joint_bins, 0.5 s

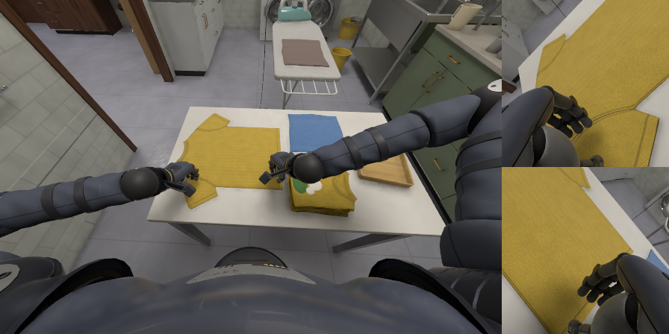R joints 97 36 -127 130 29 -62 101, 425 -91 65, 0 0 -100, 96 30 -1, 30, tips 15 24 124, 21 69 125, 4 69 125, -12 70 122, -28 72 109. L joints 48 70 -79 139 25 -64 67, 390 210 61, 0 0 -100, -98 22 0, 36, tips 15 -22 124, 21 -72 125, 4 -73 125, -12 -73 122, -28 -75 110. Torso joints 694. Base. Head 0 57. Camera 120 1 592, 54 0 -84, 0 -100 0

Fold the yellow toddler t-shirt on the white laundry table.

108 132 134 121 115 126 123 79 128 128 128 128 128 128 128 128 128 128 128 128 128 128 128 111 133 120 135 101 131 141 95 128 128 128 128 128 128 128 128 128 128 128 128 128 128 128 126 128 128 128 128 128
